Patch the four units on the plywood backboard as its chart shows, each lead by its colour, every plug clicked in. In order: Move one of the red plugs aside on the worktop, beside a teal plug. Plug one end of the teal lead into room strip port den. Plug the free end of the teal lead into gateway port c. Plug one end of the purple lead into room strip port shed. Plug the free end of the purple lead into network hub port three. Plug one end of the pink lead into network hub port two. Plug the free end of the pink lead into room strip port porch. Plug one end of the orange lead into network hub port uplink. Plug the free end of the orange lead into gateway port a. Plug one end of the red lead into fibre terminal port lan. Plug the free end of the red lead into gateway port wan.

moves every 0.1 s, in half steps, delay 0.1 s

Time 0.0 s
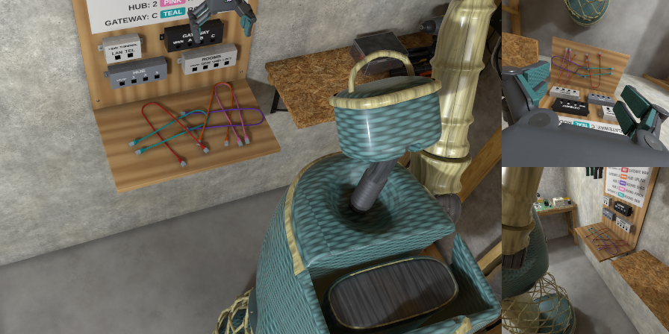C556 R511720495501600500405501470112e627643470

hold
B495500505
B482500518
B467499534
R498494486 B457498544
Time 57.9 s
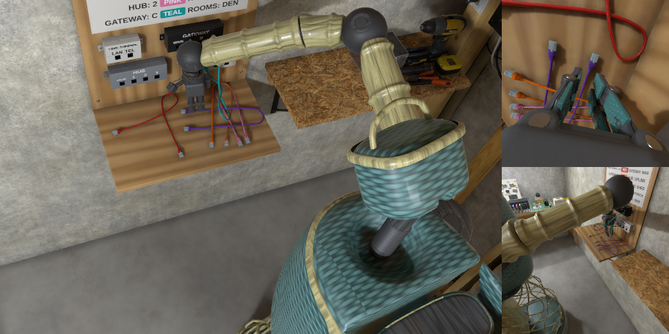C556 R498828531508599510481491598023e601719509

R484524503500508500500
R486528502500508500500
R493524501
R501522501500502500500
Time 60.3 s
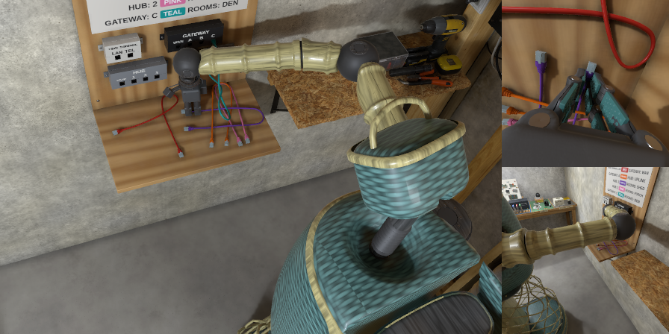C556 R496836531509599510486491599012e608752516

hold
hold
hold
R493488480501506501500
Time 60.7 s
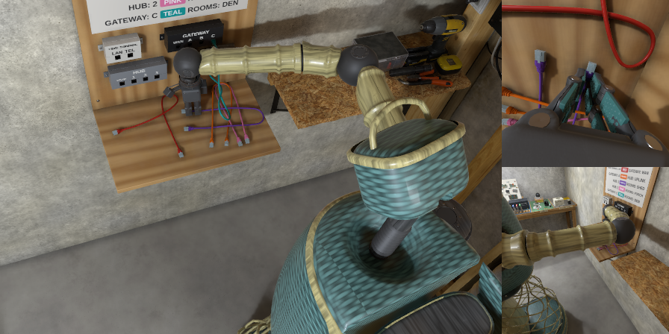C556 R496836532509599510486491599012e609756516

R485472460505512503500
R482452441507516505500
R488438430507520507500
R503434428507520507500
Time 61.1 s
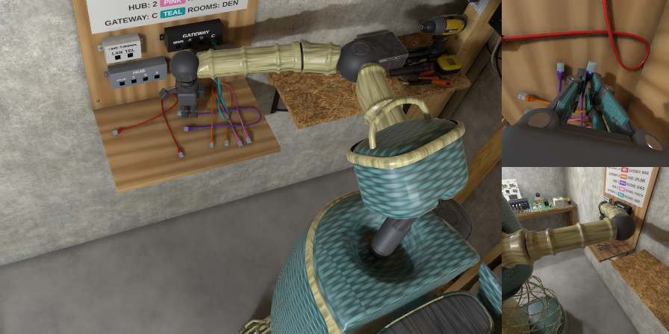C556 R493830524507599513494488599012e608753516

R518434430505518506500
R529434434504516504500e531466505
R535434434504516504500
R536436435503516506500
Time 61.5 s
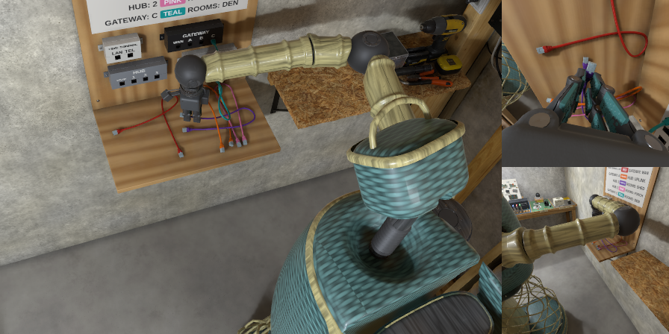C556 R497814507504598518510482598012e612744517

R536434435503514506500
R539434436504514504500
R539434436504516504500e521460497
R538434434504516504500e523466498
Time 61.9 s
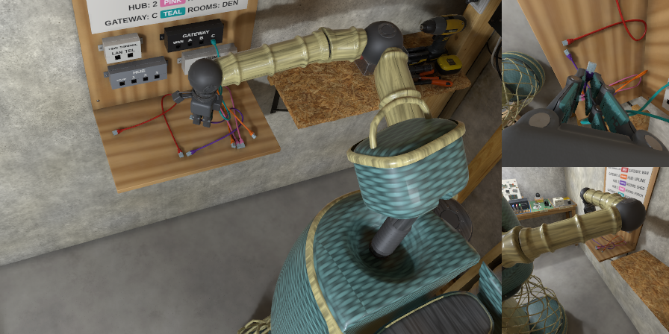C556 R505800493501598521521479595012e619735517

R540438440503516506500
R555450462504520507500
R569466490507526510500
R571494528506526513500
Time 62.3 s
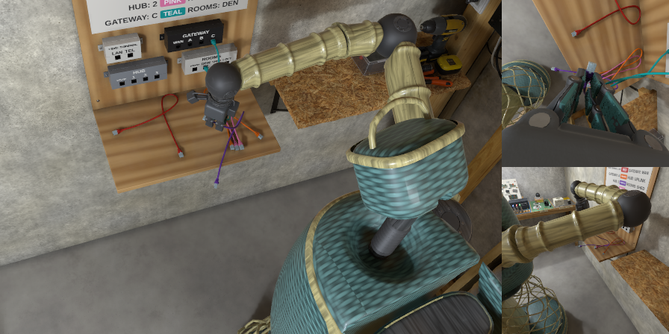C556 R516788482499597525536477590012e625727516

R568518558505524512500e590520508
R563532573504522510500e589532506
R558534574505522509500e590530505
R555526574507522510500e586528501
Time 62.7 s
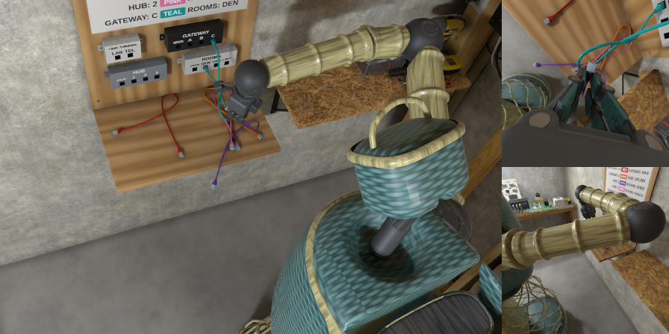C556 R530792495495595529554478581012e644730517

R550518576506522513500
R533498585509524516500
R512474594509528519500
R489450590509528519500
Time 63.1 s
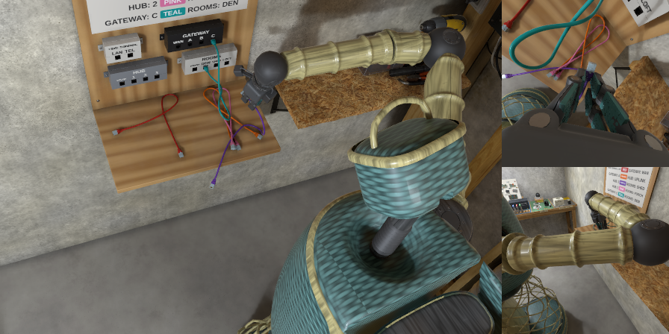C556 R539794513490593536570480569012e661734516

R476438584510524520500e506492497
R470434583510524520500e497494500
R471440585509524519500
R472464579507522520500
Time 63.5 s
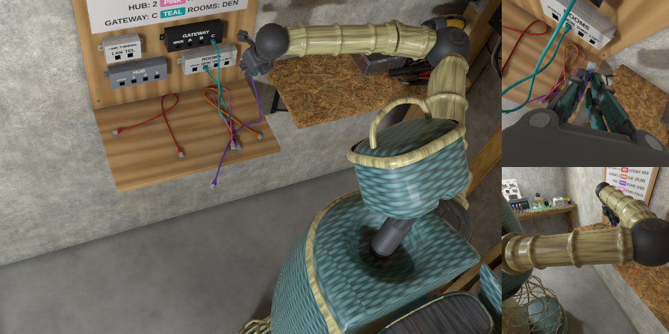C556 R535781532485589544584488553012e664733515

R472494571507520520500
R482532549506514513500
R489562526504506507500
R492576512503504506500e495546507
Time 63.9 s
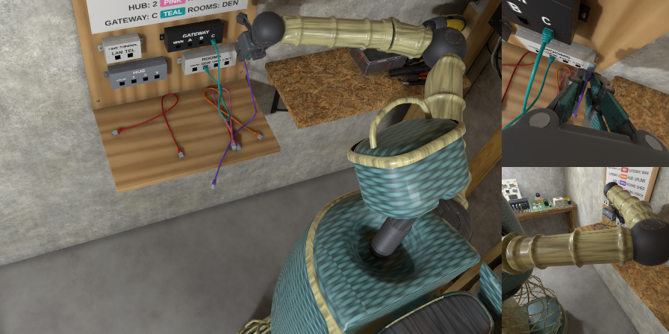C556 R531783545481585550591496541012e662734516

R494576508
R493576507501502501500
R495576507501502501500
R495576507501502504500
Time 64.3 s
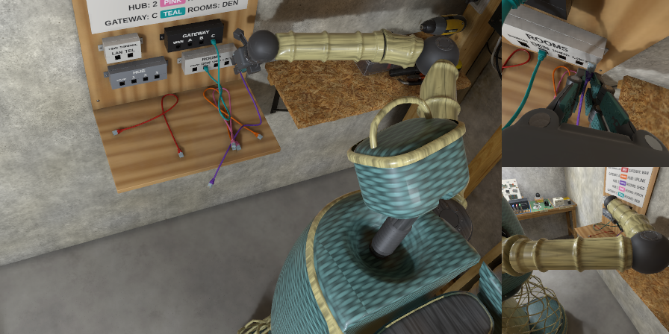C556 R529800548480584551592498539012e661743517

R497574508501502504500
R497566508500504503500e497540503
R495556507
R497534503
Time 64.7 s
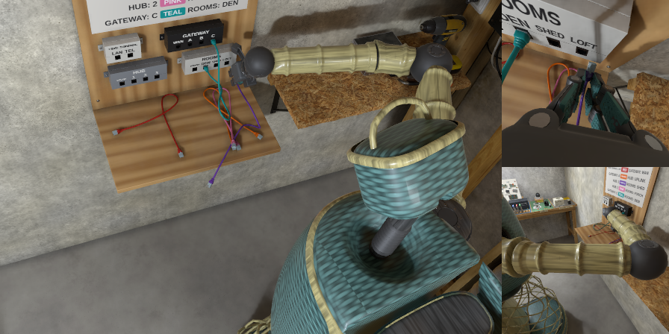C556 R529815550480583551593500537012e660751518

R500508500501500501500
hold
hold
hold
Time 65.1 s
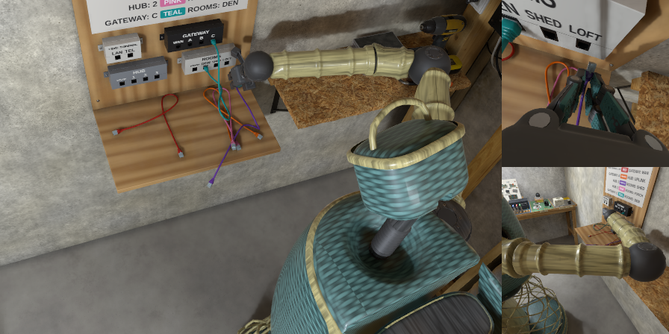C556 R529818550479583552593500537012e660753518

hold
R499498499
R497498497
hold
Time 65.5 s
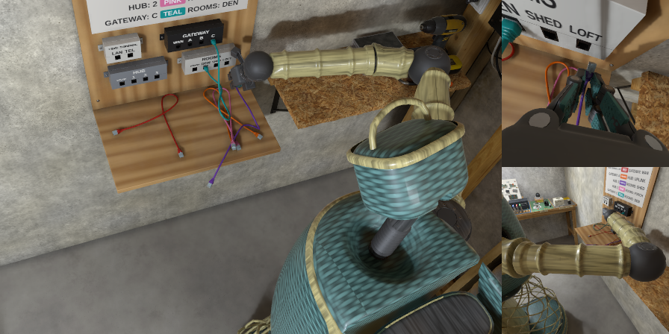C556 R529818550479583552593500537012e660753518

hold
R500500500
hold
R495496507
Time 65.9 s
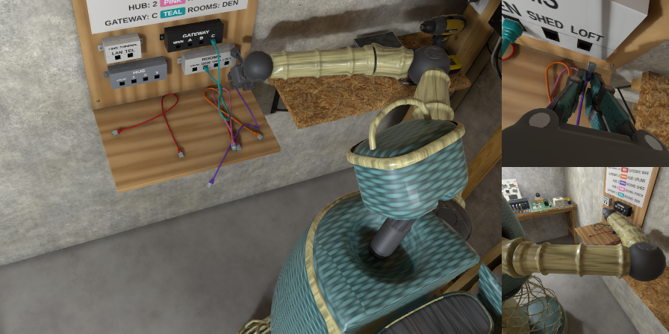C556 R528818550479583552593500537012e660753518

R490490519503500500500
R489488521508500503500
R495488510518500508500
R500492500526500511500
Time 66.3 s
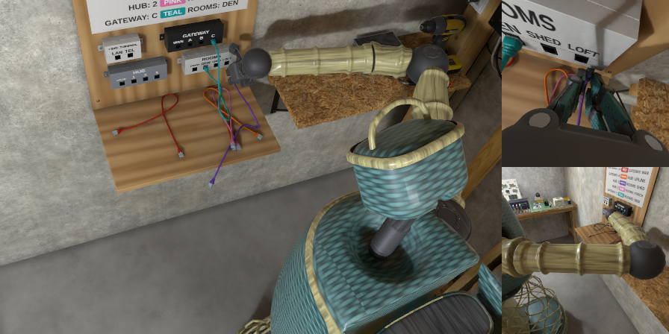C556 R527816553478581555593500537012e659752518

R502494496533500513500
R500492494539500516500
R500492494543500518500
R500492494543500518500
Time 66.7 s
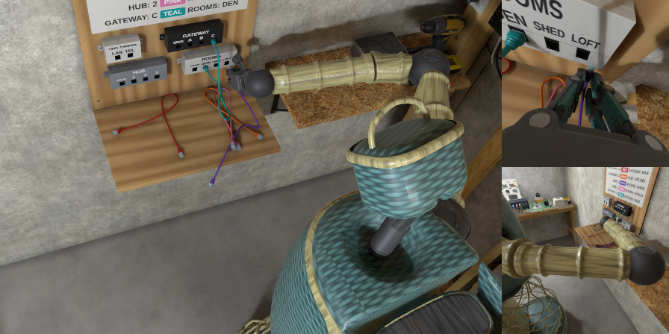C556 R527818553471562573593500537012e661756518

R502494496543500518500e507548496
R500492494543500518500
R499492496540500518500
R499492496536498516500
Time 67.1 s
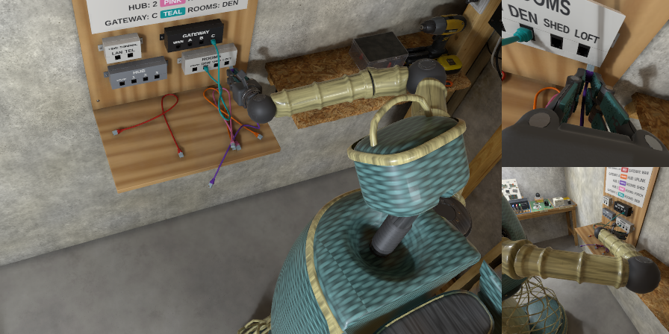C556 R527819553466535587593500537012e662765517

R499490496532498515500
R499488496528500513500
R499486496526502511500
R499484496521500508500
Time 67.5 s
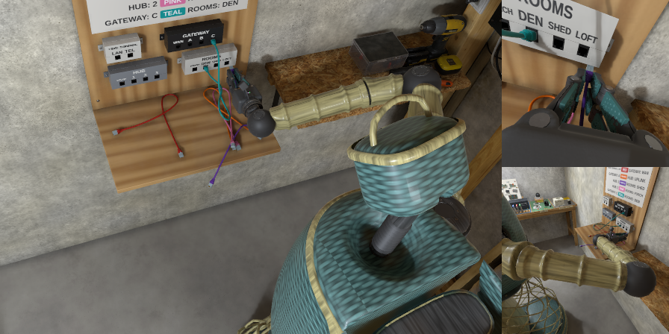C556 R527819554463514592593500537012e661771517

hold
R500488494
R500494492
R505502485
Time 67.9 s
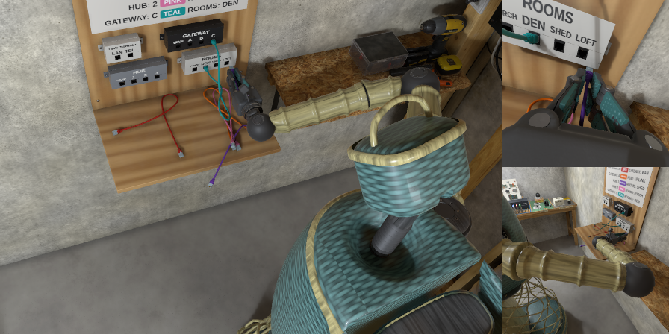C556 R527819553463508592593500537012e661773517

R509508474
R510510475503500500500
hold
R501504499
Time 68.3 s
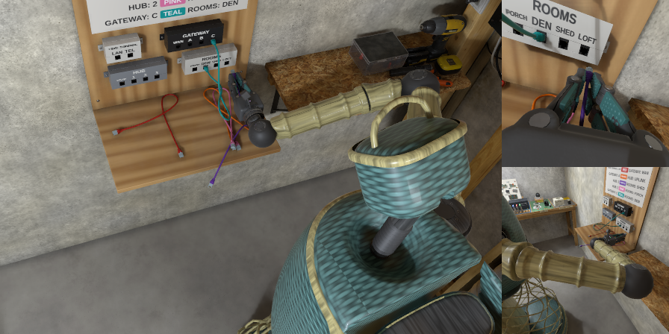C556 R528820549463506593593500538012e661775516

hold
hold
hold
R503500489510498481500
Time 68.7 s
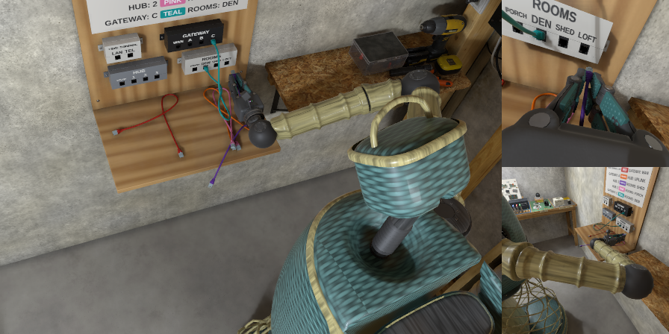C556 R528820549463506593593500537012e661775516

R507498478521496460500
R504492475530496441500
R497488479539494427500
R490484482541494420500
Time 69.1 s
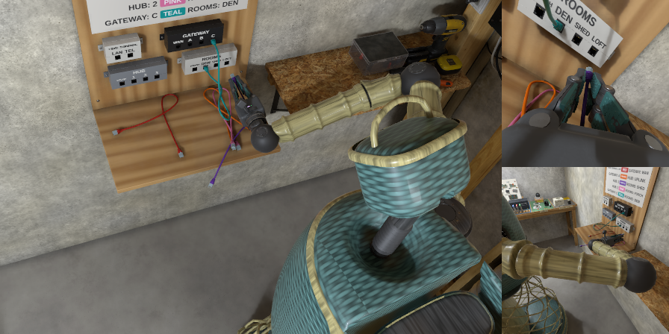C556 R530819545461503592588470538012e659769518

R485482489543498419500
R485480492544498420500
R485478492544500420500
R485478492546502419500
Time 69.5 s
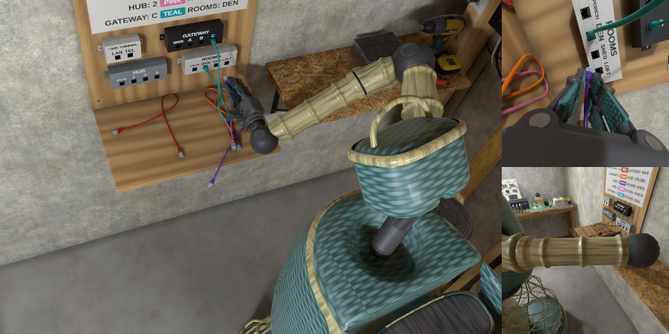C556 R527815543458497591544412517012e648752520

R482480492546502419500
R482480492547504420500
R485478492547504420500
R485480492547506420500
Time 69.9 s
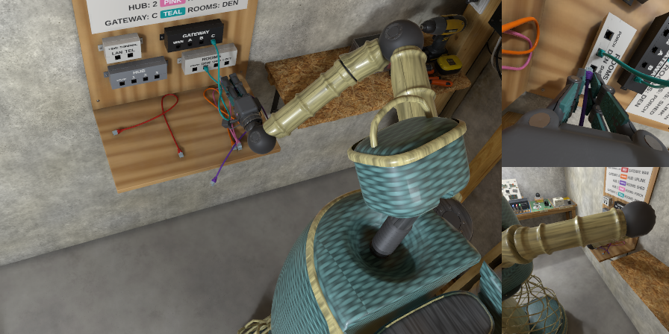C556 R524811541455492589484403483012e632733518

R484480491548508422500
R484480491550510423500
R484480491550510423500
R485484495548512425500
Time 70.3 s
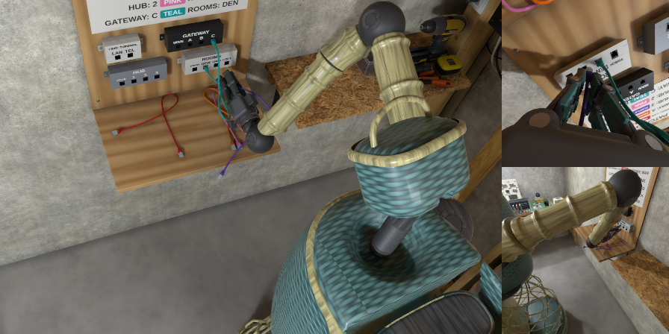C556 R521807540453486587434440455012e611715511

R487488501546512429500
R490494504537512443500
R494500505526510460500
R497502503514506480500
